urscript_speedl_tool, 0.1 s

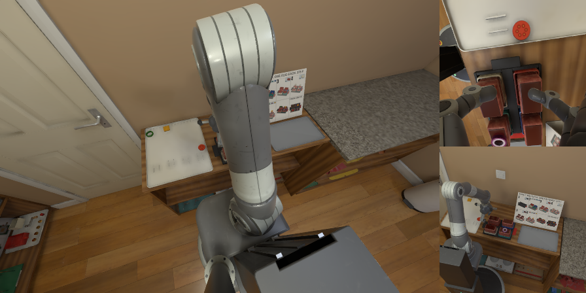R -3 673 498, 1 100 0, -10 0 99, 51, tips 0 -39 161, 30 125 157, 0 36 163, -30 123 159. Base. Camera 789, 0 84 55, 100 0 0

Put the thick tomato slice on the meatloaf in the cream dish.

speedl(in_tool([0.162, 0.037, 0.051, 0.01, -0.01, -0.70]), a=5)
rq_move(169)
set_thumb([0.000, 0.000, 0.000])
set_index([0.000, 0.000, 0.000])
set_middle([0.000, 0.000, 0.000])
set_ring([0.000, 0.000, 0.000])
set_base([0.000, 0.000, 0.00])
